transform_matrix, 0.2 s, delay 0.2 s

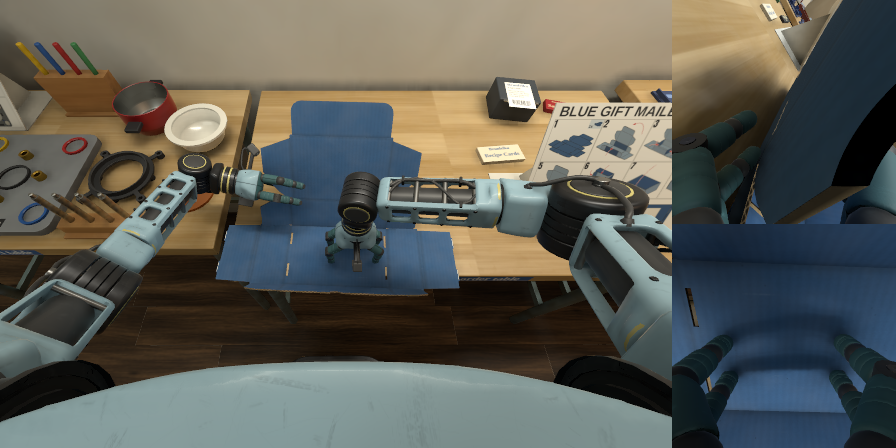R 390 -42 16, 0 0 -100, 1 100 0, 86, tips 19 -52 131, 19 51 131, -19 51 131, -19 -52 131. L 507 90 86, -6 -96 -27, -55 -19 82, 46, tips 18 31 131, 19 -31 131, -19 -29 131, -19 31 131. Base. Head 0 60. Camera 118 1 632, 49 0 -87, -1 -100 0
right matrix: -1.000 0.006 0.000 0.390 0.006 1.000 0.000 -0.042 0.000 0.000 -1.000 0.016; gripper: 0.086; thumb: 0.019 -0.052 0.131; index: 0.019 0.051 0.131; middle: -0.019 0.051 0.131; ring: -0.019 -0.052 0.131
left matrix: 0.836 -0.545 -0.062 0.507 -0.196 -0.191 -0.962 0.090 0.512 0.816 -0.266 0.086; gripper: 0.046; thumb: 0.018 0.031 0.131; index: 0.019 -0.031 0.131; middle: -0.019 -0.029 0.131; ring: -0.019 0.031 0.131
base: 0.000 0.000 0.000
head: -0.008 1.055

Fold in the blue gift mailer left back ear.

right matrix: -1.000 0.001 0.001 0.389 0.001 1.000 -0.002 -0.043 -0.001 -0.002 -1.000 0.004; gripper: 0.089; thumb: 0.018 -0.051 0.131; index: 0.019 0.054 0.131; middle: -0.019 0.053 0.131; ring: -0.019 -0.050 0.132
left matrix: 0.412 -0.908 -0.072 0.458 -0.264 -0.044 -0.964 0.093 0.872 0.416 -0.258 0.094; thumb: 0.018 0.032 0.131; middle: -0.019 -0.017 0.129; ring: -0.019 0.032 0.131
